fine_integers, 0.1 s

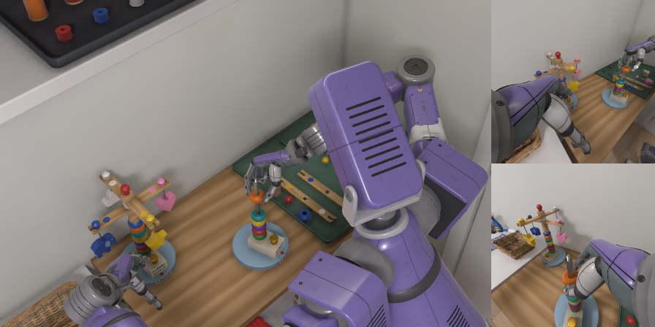R 420 -36 220, -5 60 -80, 100 9 0, 21, tips 15 22 124, 15 69 125, 6 45 63, -10 43 56. L 423 323 267, -25 -43 -87, -87 50 0, 96, tips 15 12 123, 21 -106 124, 4 -106 125, -13 -107 122. Base. Camera -219 681 1344, 47 -50 -72, -77 -63 -6
42008,-3630,21987,-17624,-19196,-5825,2053,1516,2150,12422,1465,6938,12533,638,4469,6318,-982,4261,5553,42278,32263,26683,13326,-23102,3549,9600,1507,1203,12307,2108,-10566,12423,399,-10620,12530,-1252,-10690,12154,0,0,0

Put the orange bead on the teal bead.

41921,-3584,18387,-17628,-19205,-5846,504,1523,3245,12222,1626,5887,12283,640,4471,6310,-982,4339,5558,42264,32274,26695,13323,-23101,3554,9600,1507,1203,12307,2108,-10566,12423,399,-10620,12530,-1252,-10691,12154,-7,-1,-1
